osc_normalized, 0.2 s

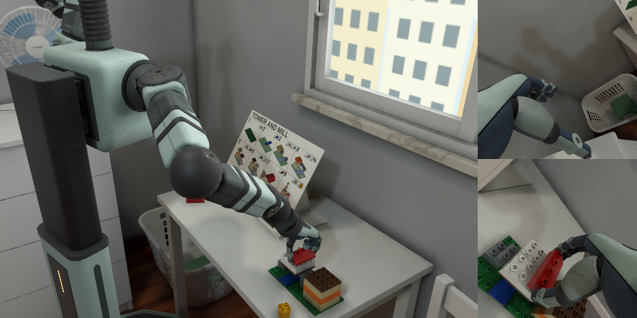R 252 -480 94, 0 0 -100, 96 -27 1, 58, tips 13 5 104, 20 76 105, 5 76 105, -9 36 47. L 276 387 467, 0 0 -100, -100 0 0, 81, tips 13 10 103, 18 -89 104, 3 -90 105, -11 -90 102. Base. Camera -512 -960 792, 67 60 -43, 67 -75 -1

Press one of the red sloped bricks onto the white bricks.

[0.005, 0.002, -0.025, -0.003, 0.006, 0.007, -0.08, 0.000, 0.000, 0.000, 0.000, 0.000, 0.000, 0.000, 0.000, 0.000, 0.000, 0.000, 0.000, 0.000, 0.000, 0.000, 0.000, 0.000, 0.000, -1.00, 0.000, 0.000, 0.000, 0.000, 0.000, 0.000, 0.000, 0.000, 0.000, 0.000, 0.000, 0.000, 0.000, 0.000, 0.000]
